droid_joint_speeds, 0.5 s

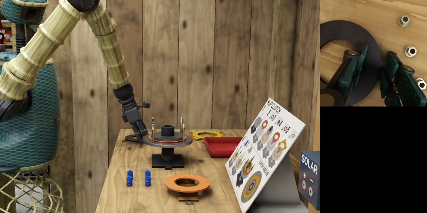R joints 142 6 43 130 -95 -29 107, 565 82 28, 35 17 -92, 19 -98 -10, 31. Torso joints 499. Base. Camera 881 -1688 512, -13 97 -19, 99 14 1

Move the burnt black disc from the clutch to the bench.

[0.00, 0.00, 0.00, 0.00, 0.00, 0.00, 0.00, 0.63, 0.000, 0.000, 0.000, 0.000]
